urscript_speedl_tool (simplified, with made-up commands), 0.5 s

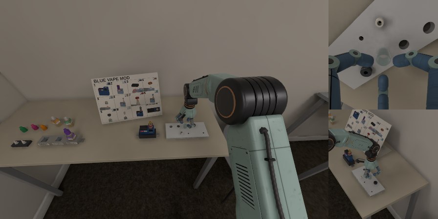R 139 598 503, 0 100 -1, -41 1 91, 34, tips 0 -25 133, 22 13 133, -22 13 132. Camera 1498, 0 69 73, 100 0 0

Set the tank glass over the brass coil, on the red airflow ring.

speedl(in_tool([0.003, -0.002, 0.040, 0.00, 0.00, 0.00]), a=5)
rq_move(192)
set_thumb([0.000, 0.000, 0.000])
set_index([0.000, 0.000, 0.000])
set_middle([0.000, 0.000, 0.000])
